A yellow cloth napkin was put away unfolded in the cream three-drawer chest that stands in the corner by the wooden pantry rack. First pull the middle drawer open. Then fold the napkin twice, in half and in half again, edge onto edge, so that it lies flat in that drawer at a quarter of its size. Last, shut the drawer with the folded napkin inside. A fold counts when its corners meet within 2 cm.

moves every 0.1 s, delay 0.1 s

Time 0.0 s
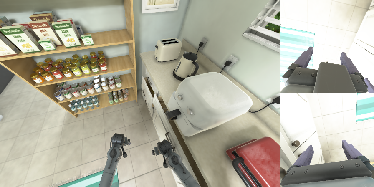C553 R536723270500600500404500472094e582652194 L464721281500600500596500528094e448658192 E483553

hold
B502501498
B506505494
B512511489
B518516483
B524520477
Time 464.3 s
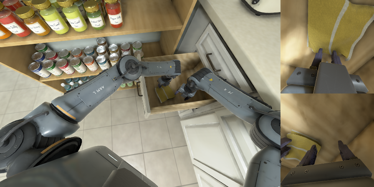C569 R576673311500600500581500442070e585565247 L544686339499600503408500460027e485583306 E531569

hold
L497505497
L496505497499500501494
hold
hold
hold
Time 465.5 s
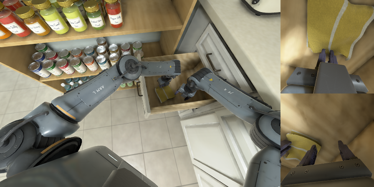C569 R576673311500600500581500442070e585565247 L544686338499600503408500460008e485583307 E531569

L497504497500500501495
hold
L497504498
hold
hold
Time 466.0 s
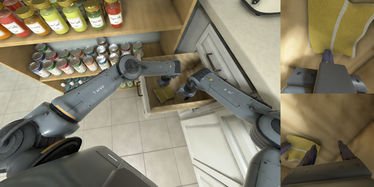C569 R576673311500600500581500442070e585565247 L544686338498600503408500460000e485582307 E531569

hold
hold
L497504498
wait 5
L497502498
L497501498
L498499498
L499497498
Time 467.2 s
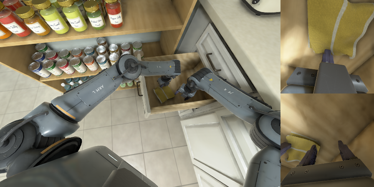C569 R576673311500600500581500442070e585565247 L543685338498600503408499460000e485582307 E531569

L500494499
L500493499
L500492499
L500493499
L501493499
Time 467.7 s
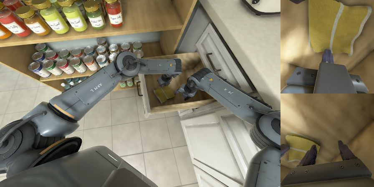C569 R576673311500600500581500442070e585565247 L543682337498600503408499460000e483579309 E531569

L501494499
L501495499
hold
hold
hold
L498493500
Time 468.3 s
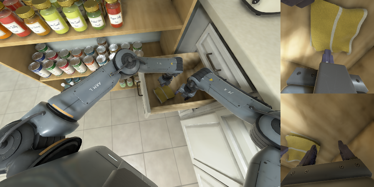C569 R576673311500600500581500442070e585565247 L544679337498600503408499460000e483578309 E531569

L495485501500500499500
L491473504500500498500
L489463504500500497500
L487457504500500496500
L486456503500500496500
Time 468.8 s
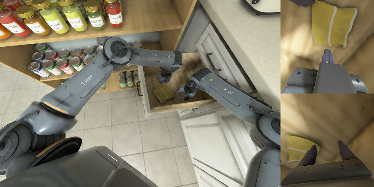C569 R576673311500600500581500442070e585565247 L539666338501600503408503460000e471566318 E531569

R499500501500499500500 L486458503500500497500
R498500502500497500480 L485462503499500497540
R496500505500492500500e497505503 L483471502499500498540
R493500508500488500500e494506505 L480480501499500499540
R491500510500485500500e488504508 L480487499499500499540e476489505
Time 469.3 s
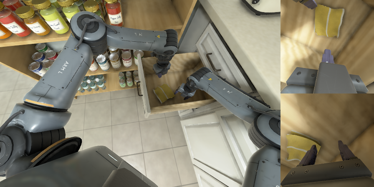C569 R574673312500600500586500449070e584567248 L531645340507600503409508460000e455555323 E531569

R491500512499483500500 L479491498498500499540
R490500513499483500500 L478492499498500499540
R489500513500483500500e485506509 L478492499499499499537
R490500512500482500500e486507509 L480492499499499499500
R490501512500482500500e484508508 L481493498498500499500
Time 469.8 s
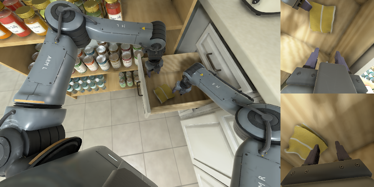C569 R569673320500600499599500483050e575569254 L518640339510600501409509459070e441552326 E531569

R488501514501483500500e484508508 L484495499499500499500
R486502515502483499500 L488496500
R486503516503483498500 L494498500
R487504516503483498500e484510506
R487505516503483498500e483513507
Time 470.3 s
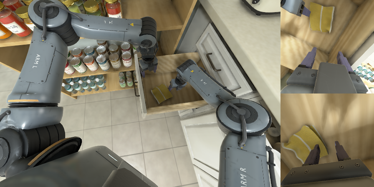C569 R562674327502600502599498513050e565573258 L513638339511599500409510459070e435551326 E531569

R487504517503483499500e482511504
R486503517504484499500e484510506
R487504515503485498500e484510503
R491503511502489499500e487506502 L500500500
R494502507502493500500e494504501
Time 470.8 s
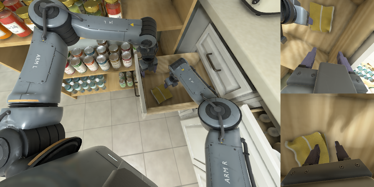C569 R555676336503600508590494542050e556578261 L513637339511599500409510459070e435550326 E531569

hold
R500501500500499499500
R500500500
hold
hold
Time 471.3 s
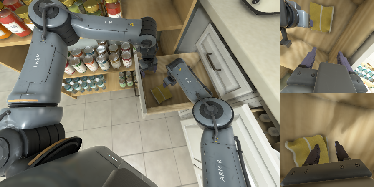C569 R554677337503599510588493546050e555579261 L513638339511599500409510459070e435551326 E531569

hold
hold
R497501500500499501500 L500499500499500500470
R493501501501498501500 L501499501
R489502502501496500500 L501498501
R487503502501495500500 L501497501
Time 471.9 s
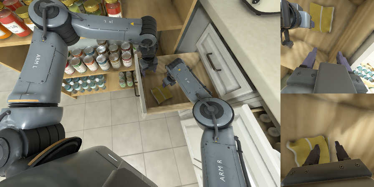C569 R551678338502599511586493550050e555579261 L513637339511599499409509459045e435551326 E531569

R487505502501495501500 L501498501
R491507501 L501499501
R497508501500498500500
R499509501500499500500
R500510500
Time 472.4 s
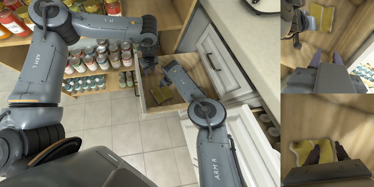C569 R548682338501599511584493554050e552582261 L514637339511599499409509459040e436550326 E531569

R500510500
R500507500
R500506500
hold
hold
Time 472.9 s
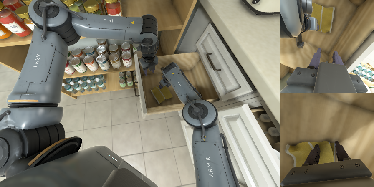C569 R548685338501599511584493554050e549585261 L514637339511599499409509459040e436550326 E531569

R500502500500500500493
hold
hold
hold
R501501500501500499500
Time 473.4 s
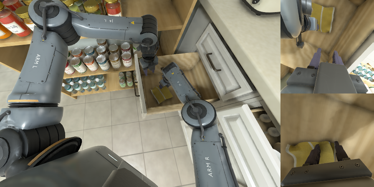C569 R548685338500599511584494554043e549585261 L514637339511599499409509459040e436550326 E531569

R501501500
R500501499501500499494
R499501499
R498501498500500499494
R496502497500500499500
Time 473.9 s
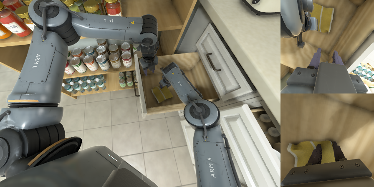C569 R547685338502599512584492554031e550584261 L514637339511599499409509459040e436550326 E531569

R497501498501500499494 L500500500
R497501498
R497501497500500499494
R497501497
R497501498501500499494
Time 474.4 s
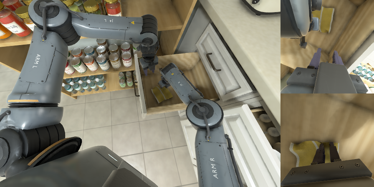C569 R545685337503599513584490554014e552583261 L514637339511599499409509459040e436550326 E531569

R497501498
R497501497500500500493
R496500497499500502493
R496501497498500503500
R497502497498500503495
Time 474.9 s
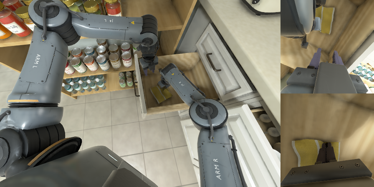C569 R544684336502599512584492554005e553582261 L514637339511599499409509459040e436550326 E531569

R497502498498500502500
R497501498498500503500
hold
hold
R499500499
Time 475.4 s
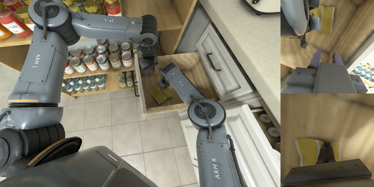C569 R543684335499599510584496554002e553583261 L514637339511599499409509459040e436550326 E531569

R500499499
R501497500
R501494501
R501492502
R502492502
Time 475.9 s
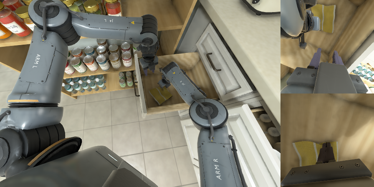C569 R544682336498599510584496554002e554581261 L514637339511599499409509459040e436550326 E531569

R502492501
R502491500
R502491501
R502493501
R501496501
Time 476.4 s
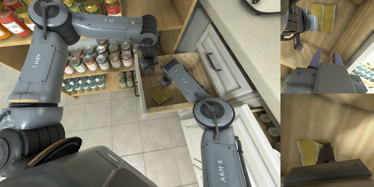C569 R545677336498599510584496554002e555578261 L514637339511599499409509459040e436550326 E531569

hold
hold
hold
R501498499
R501496497499501500500
R503492496
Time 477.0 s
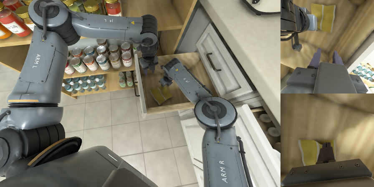C569 R545676335498600509585496553002e556577261 L514637339511599499409509459040e436550326 E531569

R503490495498501500500
R504488494498502500500
R504488493498502500500
R505487493498502500500
R505488492497502500500
